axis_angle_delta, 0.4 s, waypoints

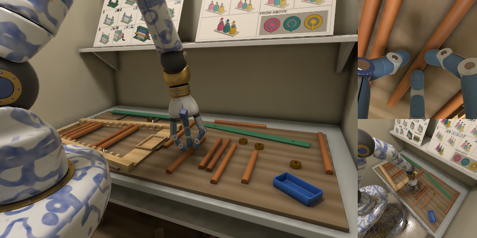R 448 -136 848, -2 -15 -99, 5 99 -15, 22, tips 0 -19 147, 16 9 147, -16 9 147. Base. Camera -128 -398 1147, 84 43 -32, 44 -90 -5

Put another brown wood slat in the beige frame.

position: 0.1 1.2 -0.1; rotation: 0.99 -0.10 -0.03 8.8; gripper: 3.1; thumb: 0.0 -0.4 0.0; index: 0.4 0.3 0.0; middle: -0.4 0.3 0.0
base: 0.0 0.0 0.0
